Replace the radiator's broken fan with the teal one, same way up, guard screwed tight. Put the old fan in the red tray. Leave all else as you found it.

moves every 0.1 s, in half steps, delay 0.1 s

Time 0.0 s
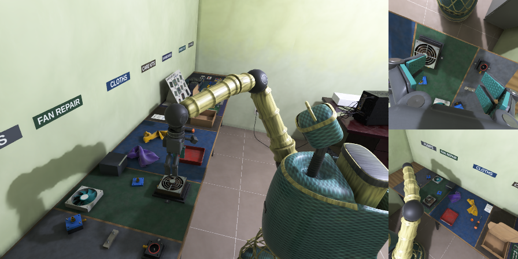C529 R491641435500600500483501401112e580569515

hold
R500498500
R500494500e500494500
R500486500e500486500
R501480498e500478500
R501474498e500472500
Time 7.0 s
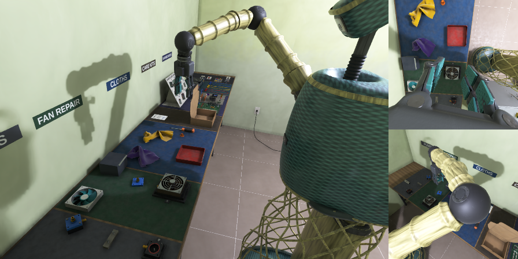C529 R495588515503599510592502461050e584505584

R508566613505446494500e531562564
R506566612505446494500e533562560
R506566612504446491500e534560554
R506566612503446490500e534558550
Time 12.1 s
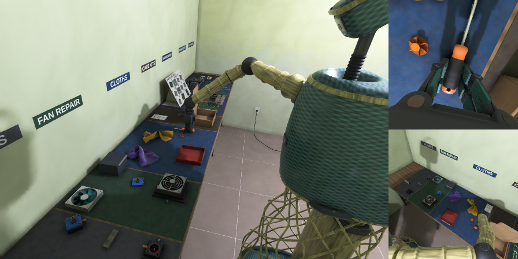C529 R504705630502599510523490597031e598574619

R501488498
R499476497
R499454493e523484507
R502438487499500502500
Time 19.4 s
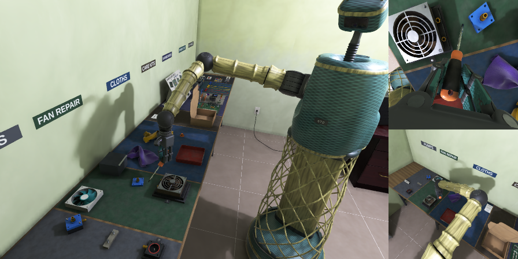C529 R473678499500600499430500572031e528564592

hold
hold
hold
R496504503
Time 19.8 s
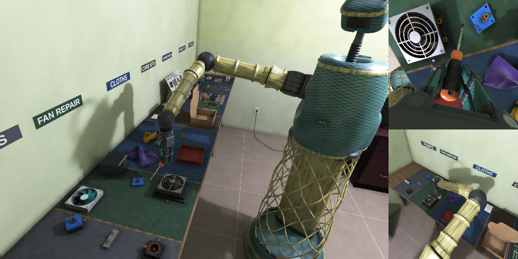C529 R474677499499600500431500572031e528564591

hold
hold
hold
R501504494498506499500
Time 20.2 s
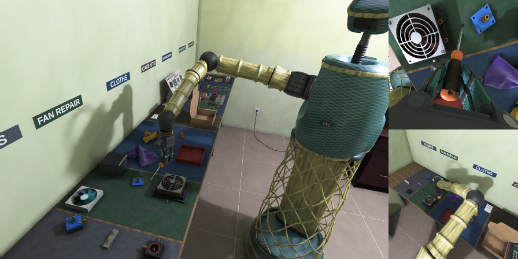C529 R474677498499600500431500572031e528565592

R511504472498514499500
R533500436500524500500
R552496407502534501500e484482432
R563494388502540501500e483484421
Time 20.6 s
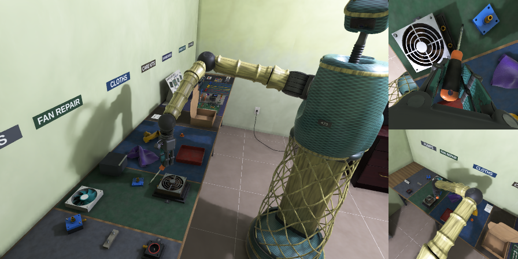C529 R478679490500600499441501581031e526564587

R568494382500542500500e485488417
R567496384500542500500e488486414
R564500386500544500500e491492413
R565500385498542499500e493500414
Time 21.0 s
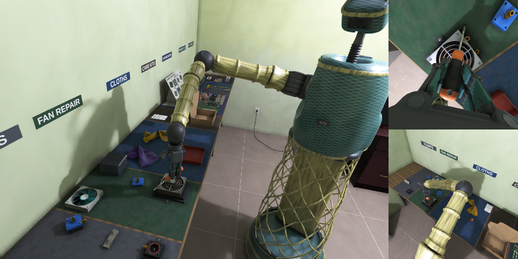C529 R490679468499600502471498596032e523559567

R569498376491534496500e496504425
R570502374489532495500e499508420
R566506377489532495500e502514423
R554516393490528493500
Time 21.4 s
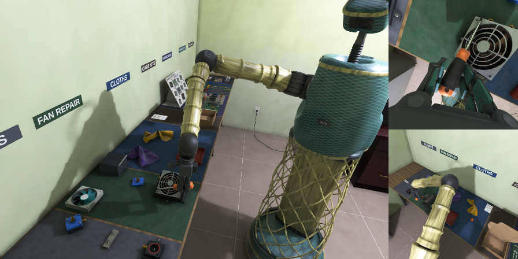C529 R504678443497600503504497600035e523555543

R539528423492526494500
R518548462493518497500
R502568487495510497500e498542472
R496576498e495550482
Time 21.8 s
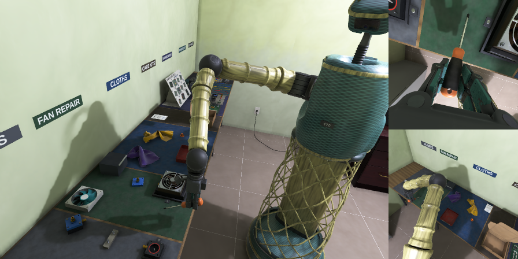C529 R512686428500600500521500598031e525558527

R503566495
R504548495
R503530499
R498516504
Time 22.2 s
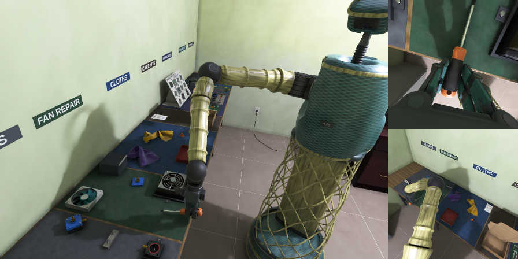C529 R513698427498600500523500597031e525566522

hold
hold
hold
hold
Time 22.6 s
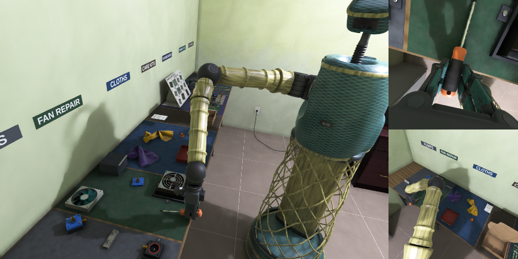C529 R512699427499600500522500597031e525567522

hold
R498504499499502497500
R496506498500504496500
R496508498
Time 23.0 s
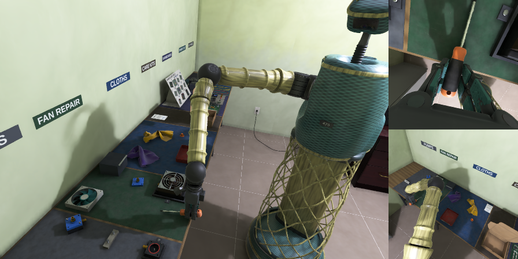C529 R512699427499600500523501597031e525567522

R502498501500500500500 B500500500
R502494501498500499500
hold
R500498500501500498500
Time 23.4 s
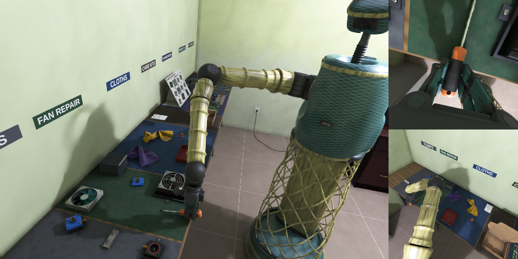C529 R512699427500600499524501597030e525567522

hold
hold
R500498500500500500519
hold
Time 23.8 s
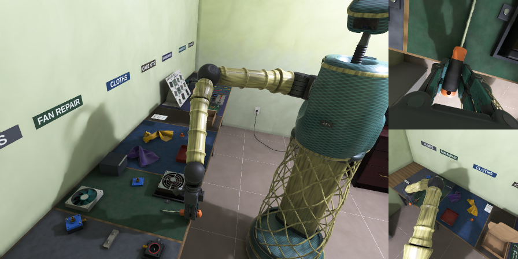C529 R512699427500600500524500597031e524568522

hold
R502500501
hold
hold
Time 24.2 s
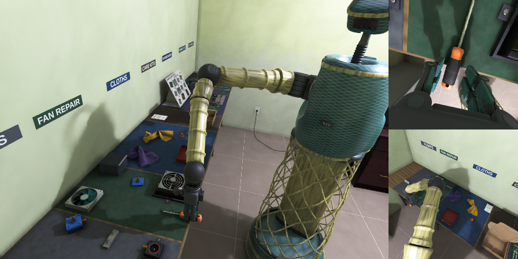C529 R512699427501600500524500597050e524568522

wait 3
R500500500
hold
hold
R505502498503502508500
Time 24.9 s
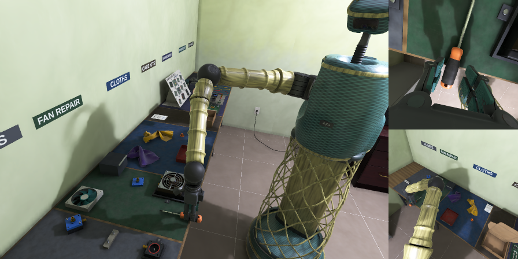C529 R512700427501600500524500597050e524568522

R511504496507502519500
R520506492509500536500e526456428
R528506489513500551500e542446394
R533506487516502559500e557456368
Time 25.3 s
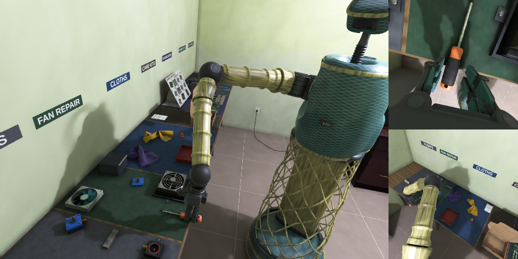C529 R513701427487599504524500597050e527563514

R533508487518502564500e570474356
R529510490518500564500e578498353
R525510490518500564500e586518355
R519510493517502566500e588540365
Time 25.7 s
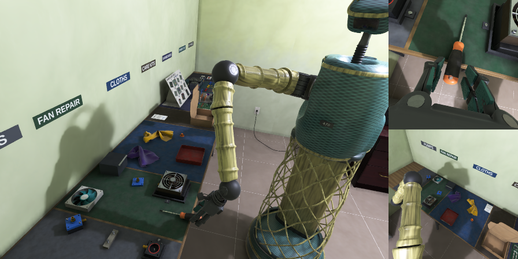C529 R520703425446583514525500597050e541557486

R513512495519502567500e586566377
R508510497520500565500e587580389
R508512497518500564500e587592402
R510510498516500559500e578598422
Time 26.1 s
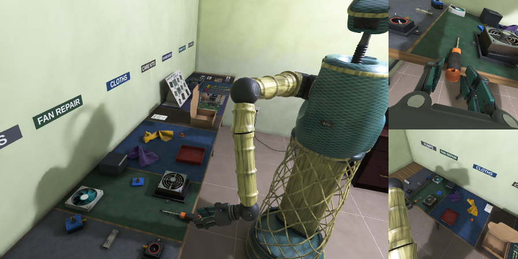C529 R522705424415547522525500597050e559568460

R510510498515500552500
R506506501510500538500
R506504501507500523500
R502502501504502511500
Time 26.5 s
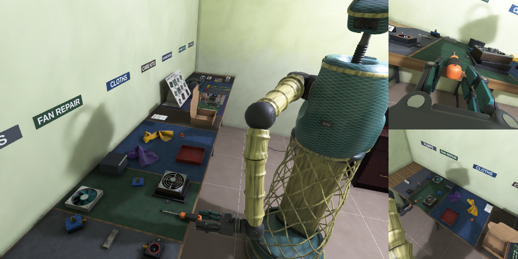C529 R523707423404511525525500597050e573586448

hold
R502500501
hold
hold
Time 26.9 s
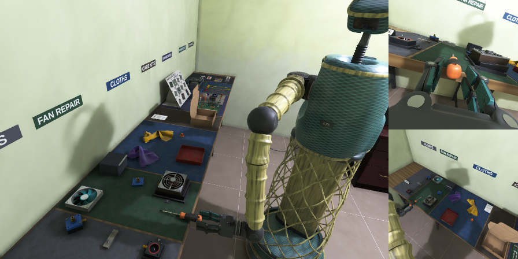C529 R524707423404506526526500597050e575589447

hold
R495500502
R487498505499498502500
R474498508
R469498509e483504512
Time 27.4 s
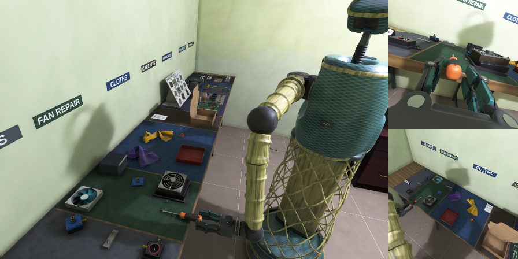C529 R522707424403506525525500597050e574589447

R472498507
R482498505
hold
hold
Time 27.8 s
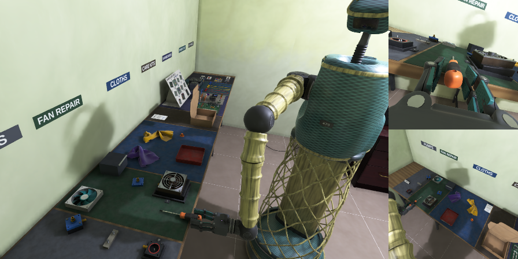C529 R517707425403506525525500597050e572589449

hold
R500500500
R500500500499500502460
R500500500499500502460
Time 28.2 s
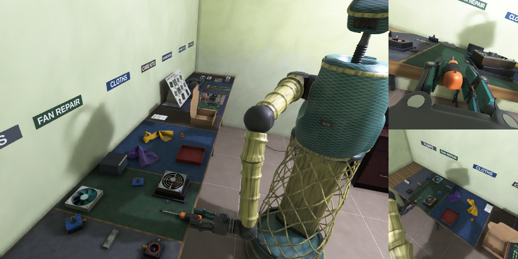C529 R517706425403506525525500597050e572589449

R500500500500500500460
R500500500500500500466
hold
hold
R500500500501500498523
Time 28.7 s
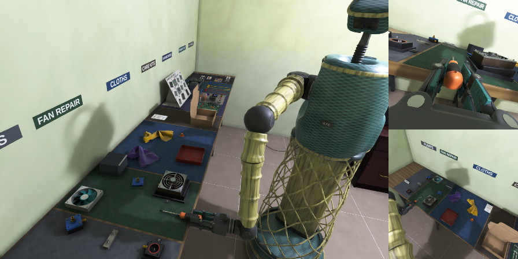C529 R517706425403505525525501597030e572589449

hold
hold
hold
hold
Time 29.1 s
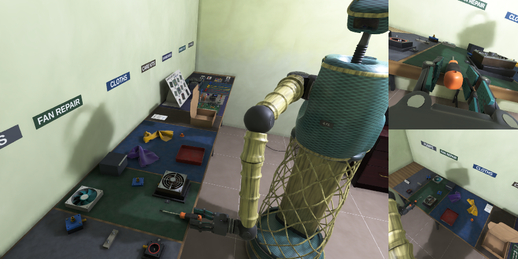C529 R516707425403506525525500597054e572589449

hold
R503488499
R507472499
R511452496498500495500e491444505
R512434497496500485500e482412514
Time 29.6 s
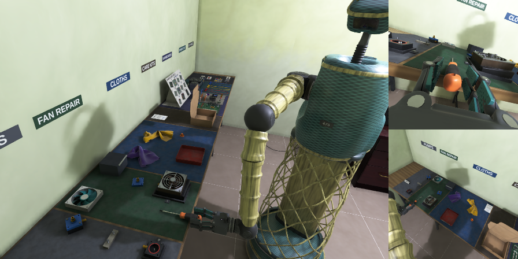C529 R517704425403506525525500597054e572586448

R508428497491502469500e465378536
R505436498486502451500e445368564
R504442500484500441500e431362593
R504444500484500437500e425374613
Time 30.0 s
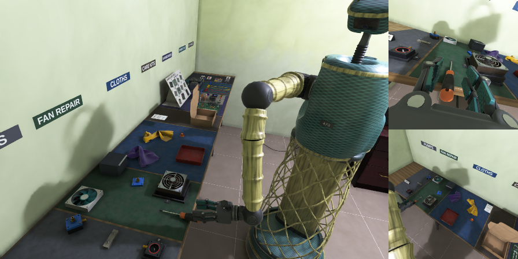C529 R519691424407528524525500597054e565563456

R504448506480502439500e423398627
R498458519473508445500
R486472542466518455500
R476486568460530467500e425472650
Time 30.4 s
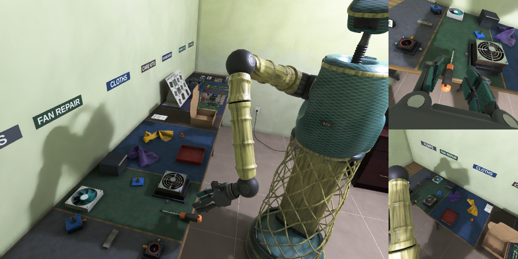C529 R520680426428567519528503596054e549541481

R468498589457538475500e428490658
R464506598457544479500e434502664
R464506598459548478500e444510666
R464506598462550477500e456518665
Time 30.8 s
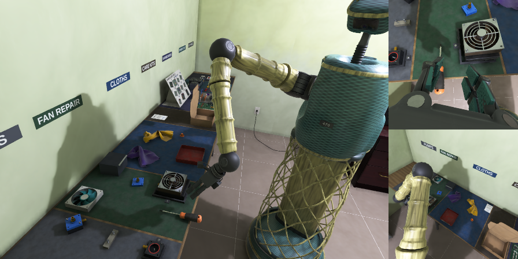C529 R513679443447584511554523581054e534537513

R464504598464550478500e466522666
R466506599467552477500e476530664
R466504597469552476500e488534658
R466506597473552474500e498540657
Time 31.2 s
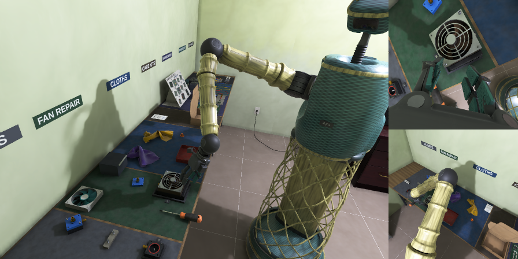C529 R506680464465594504583529547054e526542549

R466504597477554473500e506542648
R465504596480554473500e514546640
R467506591482552473500e519552627
R470512585486548473500
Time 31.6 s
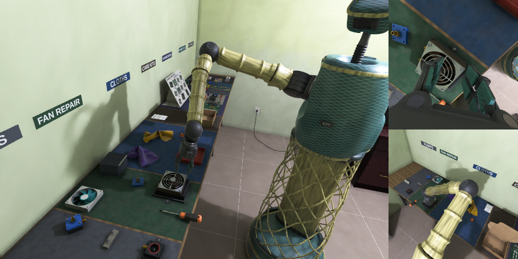C529 R498681485485599496599516506054e527551581

R478530565490538480500
R488552534494520488500
R497564510499508497500
R501564498
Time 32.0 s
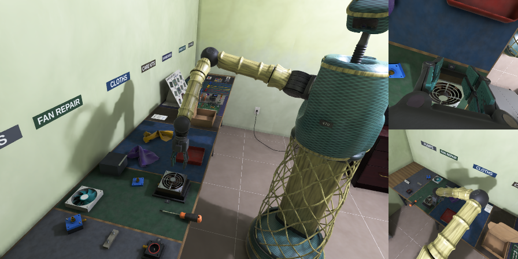C529 R493687499498599490598500478054e530560596

R504550497e489516472
R505530498e494514486
R503516499e497510496
hold
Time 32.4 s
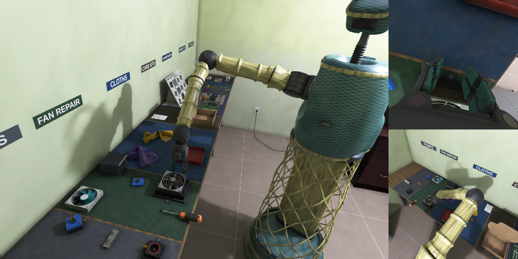C529 R493699499498600491597500477054e527563590

hold
hold
hold
hold
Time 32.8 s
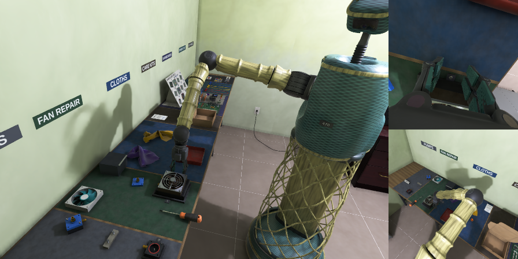C529 R492700499497599490597500477054e527563590

R504498497
R501498494
R499500493
R498500490
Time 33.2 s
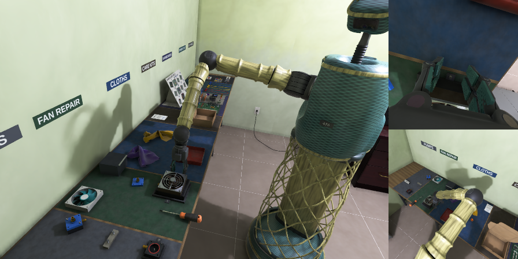C529 R493700498497599490597500477054e527563589

R499500488
R500498487
R499498488500498500500
R498498490
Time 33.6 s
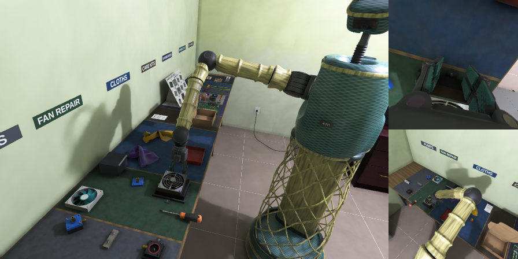C529 R492700496497600490597500477054e526563586

R500500491
R500500491
R500498491
R498498490
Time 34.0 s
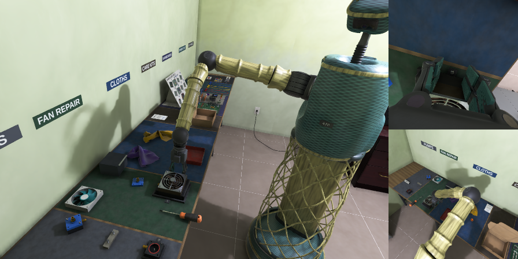C529 R492700494498600490597500478054e526563584

R500498491
R500500491
R499500493
R499500493
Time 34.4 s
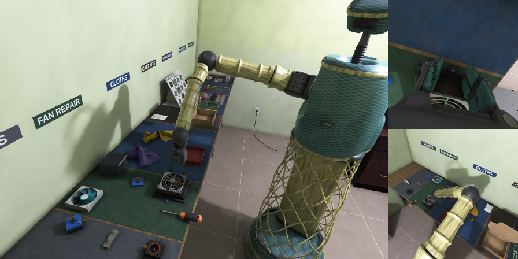C529 R491700493498600490598500478054e525563583

R500500491
R500500491
R499500493
R501498498500500500500
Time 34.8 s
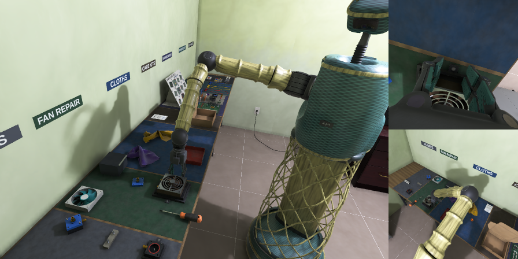C529 R491700492498600491597500477054e525563581

hold
hold
hold
hold
hold
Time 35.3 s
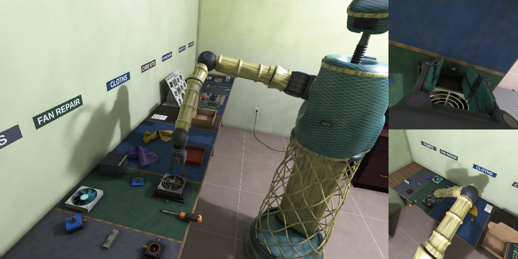C529 R491700492498600491597500477054e525562581

R504488506
R505472513
R505442513
R505418503500498500500e517476544
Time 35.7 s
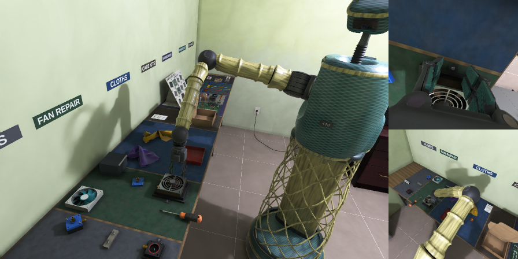C529 R491696493498600491597500478054e526561584

R511422481502488505500e511470519
R518440462507476512496e502466483
R526466437512462521500
R533484418516452526500
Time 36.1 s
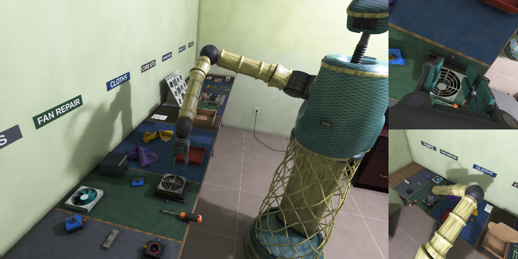C529 R494682488492599493599507490050e528555588

R538492412520448527500e488454379
R539492410520448527500
R538494412523448527500
R538494412526448524500e507464357
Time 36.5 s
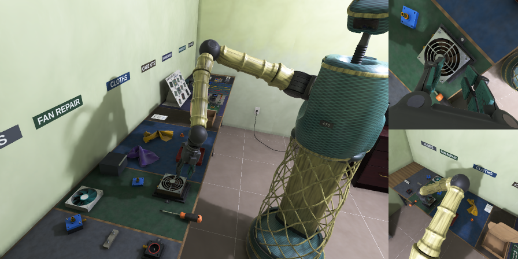C529 R501680470474596500592525530050e526545564

R539494410529448523500e515470354
R539492410531450524500e525476348
R538494412533452523500e535478346
R538492412536454522500e544482348
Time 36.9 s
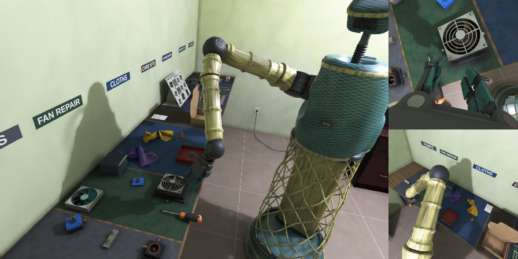C529 R510679451456589507568528567050e529538532

R538492412539454521500e553488350
R537496414541456520500e560496353
R534500421541462522500e566506359
R533508432538470527500e572520361
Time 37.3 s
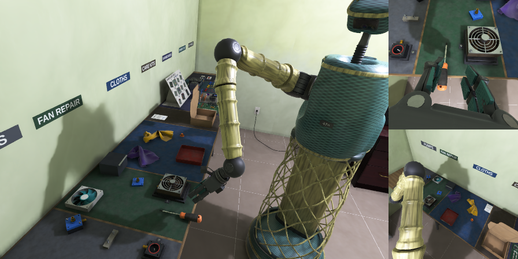C529 R517678433439578514538513592050e540536499

R527524453533482538500e576540361
R521540475525492550500e579570360
R518550491520498559500e582596367
R516554494517500561500e583618378
